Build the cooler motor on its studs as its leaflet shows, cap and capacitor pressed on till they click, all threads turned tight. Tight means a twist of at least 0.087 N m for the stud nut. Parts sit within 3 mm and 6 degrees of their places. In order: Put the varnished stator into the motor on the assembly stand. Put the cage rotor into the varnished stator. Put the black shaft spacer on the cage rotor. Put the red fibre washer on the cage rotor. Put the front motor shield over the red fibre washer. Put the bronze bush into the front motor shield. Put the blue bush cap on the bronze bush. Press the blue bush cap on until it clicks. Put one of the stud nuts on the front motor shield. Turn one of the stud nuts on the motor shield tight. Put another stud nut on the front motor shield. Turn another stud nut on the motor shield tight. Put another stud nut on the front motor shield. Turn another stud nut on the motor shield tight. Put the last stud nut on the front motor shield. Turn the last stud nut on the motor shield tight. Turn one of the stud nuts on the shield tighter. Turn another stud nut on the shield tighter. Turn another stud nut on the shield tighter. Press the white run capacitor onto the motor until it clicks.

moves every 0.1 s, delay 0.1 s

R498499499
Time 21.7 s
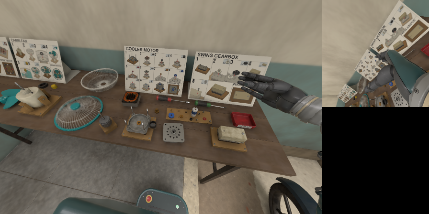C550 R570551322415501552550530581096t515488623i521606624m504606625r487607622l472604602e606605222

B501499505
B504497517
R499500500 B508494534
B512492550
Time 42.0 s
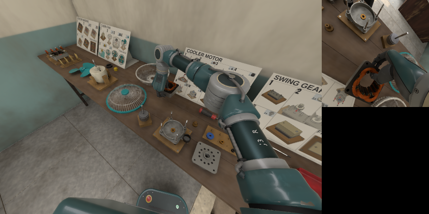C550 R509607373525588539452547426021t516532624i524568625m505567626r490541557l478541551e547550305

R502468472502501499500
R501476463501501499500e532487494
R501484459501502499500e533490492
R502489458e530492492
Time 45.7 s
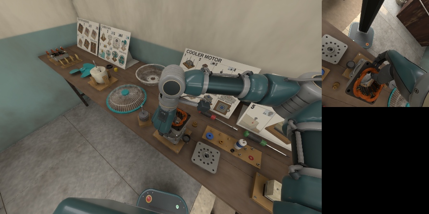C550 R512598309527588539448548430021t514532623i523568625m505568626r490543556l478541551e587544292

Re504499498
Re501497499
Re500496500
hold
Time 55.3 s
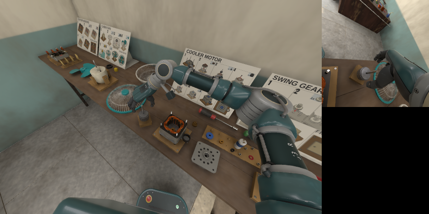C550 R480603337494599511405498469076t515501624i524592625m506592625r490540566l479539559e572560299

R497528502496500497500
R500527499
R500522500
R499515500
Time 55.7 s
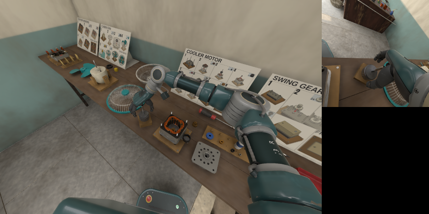C550 R479615339500600500405500469076t515501624i524592625m506592625r490540566l479539559e565565301

R499507499500500500500
R499502499
hold
R499500499
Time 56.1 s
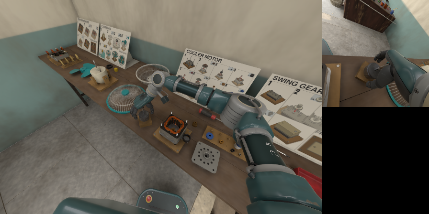C550 R479620339500600500405500469076t515501624i524592625m506592625r490540566l479539559e565568301

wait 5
Rt500505500i500495500m500495500
hold
Rt500505500i500495500m500495500
Rt500505500i500495500m500495500
Ri500495500m500495500
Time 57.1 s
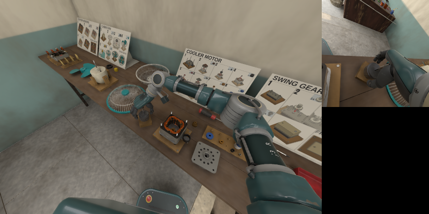C550 R479620339500600500405500469066t515506624i524587625m506587625r490540566l479539559e565568301

Rt500504500i500495500m500495500
Rt500504500i500495500m500495500
Rt500504500i500495500m500495500
Rt500504500i500495500m500495500
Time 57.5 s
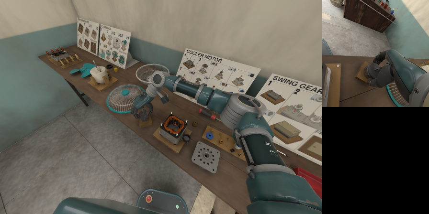C550 R479620339500600500405500469055t515511624i524581625m506581625r490540566l479539559e565568301

Rt500504500i500495500m500500499
Rt500507500i500497500m500497499
Rt501522497i499491499m500490498r500500497l500500498
Rt503535491i498484496m500482495
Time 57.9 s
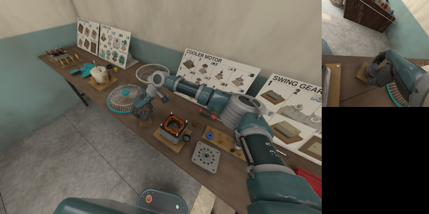C550 R479620339500600500405500469051t515513625i524578626m506580625r490540566l479539559e565568301

Rt503538489i498481496m499481495r500500497l501500497
Rt503539488i498479495m499479494r500500497
Rr500500497l501501498
Rr500500497l500500498
Rr500500497l500500498
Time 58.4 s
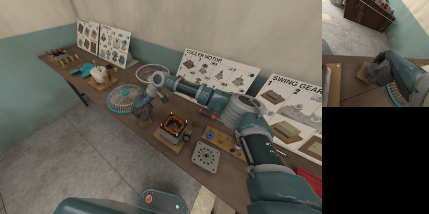C550 R479620339500600500405500469047t516515625i524577625m506579625r490540562l479539556e565568301

hold
R499494499t502538488r500501497l500501498
R499485499
R499476499e501487502
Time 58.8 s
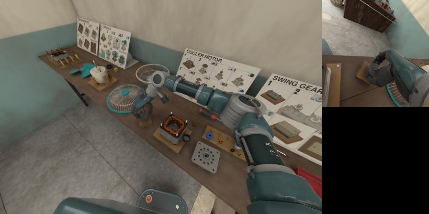C550 R479619339500600500405500469047t516515625i524577625m506579625r490540559l479540553e565568301

R499473499r500501498l500501499e501485502
R500468499500501500500e500483503
R500461499500502500500e502480502
R501455499500503500500r499502499l500501499e505477500
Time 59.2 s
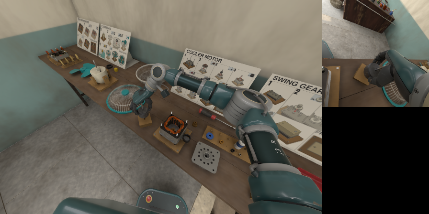C550 R479609339500600500405500469047t515515625i524577625m506579625r490542556l478541552e566562301

R502453497500504500500e505475500
R510457493500506500500
R521465487500507500500
R532475482500508500500
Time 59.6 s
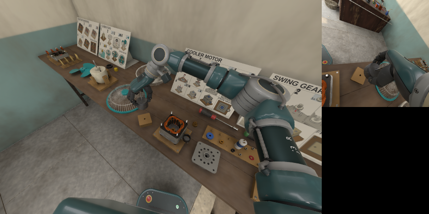C550 R481590338500600500403500476047t515515624i524577625m506579625r490543556l478542551e570551301

R538483479500508500500e540492481
R540490478500508499500e543494476
R539494478500508500500e542496473
R539497478499508500500
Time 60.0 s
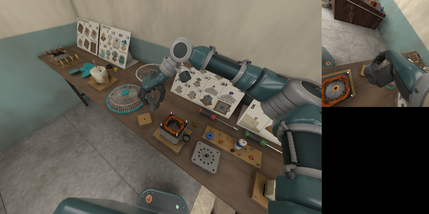C550 R496583330500600501401500487047t515515624i524577625m506579625r490543556l478542551e587548292

R539499478499508500500
R535500480500507499500
R527502484500506499500
R517503489500504499500
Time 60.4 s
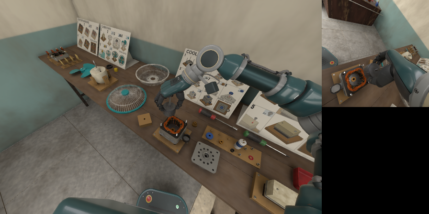C550 R513584321500600500400500499047t515515624i524577625m506579625r490543556l478542551e603549279

R507504495499502500500
R501503498499501500500e502500497
Re502498498
hold
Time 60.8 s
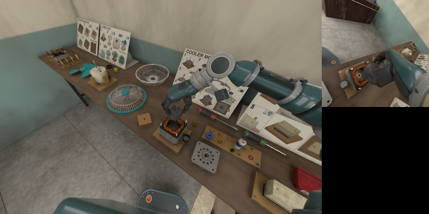C550 R518586318500600499400500503047t515515624i524577625m506579625r490543556l478542551e607550274

hold
hold
hold
hold
